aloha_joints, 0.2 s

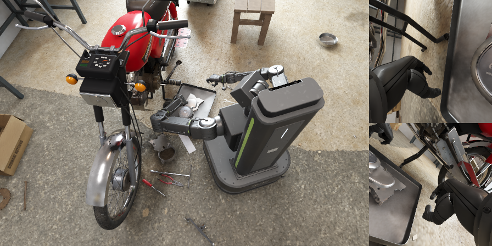R joints 72 29 -102 86 27 -18 54, 583 10 132, 24 24 -94, 65 68 34, 8, tips 14 25 90, 15 54 92, 5 36 63, -8 34 56, -18 33 50. L joints 63 56 -96 97 28 -79 72, 496 373 77, -22 41 -89, -93 -36 6, 26, tips 13 -13 105, 13 -66 106, 5 -36 62, -8 -34 55, -18 -33 50. Torso joints 15. Base. Camera -435 403 1551, 47 -7 -88, -28 -96 -7
[1.093, 0.972, -1.671, 1.697, 0.480, -1.371, 1.263, 0.32, 0.013, -0.013, 0.105, 0.013, -0.066, 0.106, 0.005, -0.036, 0.062, -0.008, -0.034, 0.055, -0.018, -0.033, 0.050, 1.251, 0.498, -1.782, 1.500, 0.473, -0.318, 0.945, 0.10, 0.014, 0.025, 0.090, 0.015, 0.054, 0.092, 0.005, 0.036, 0.063, -0.008, 0.034, 0.056, -0.018, 0.033, 0.050, 0.015, 0.000, 0.000, 0.000]

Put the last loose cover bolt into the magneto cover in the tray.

[1.317, 0.885, -2.031, 1.626, 0.575, -1.438, 1.414, 0.31, 0.013, -0.013, 0.105, 0.013, -0.066, 0.106, 0.005, -0.037, 0.062, -0.008, -0.034, 0.055, -0.018, -0.033, 0.050, 1.251, 0.498, -1.782, 1.500, 0.472, -0.317, 0.946, 0.10, 0.014, 0.025, 0.090, 0.015, 0.054, 0.092, 0.005, 0.036, 0.063, -0.008, 0.034, 0.055, -0.018, 0.033, 0.050, 0.014, 0.000, 0.000, -0.001]
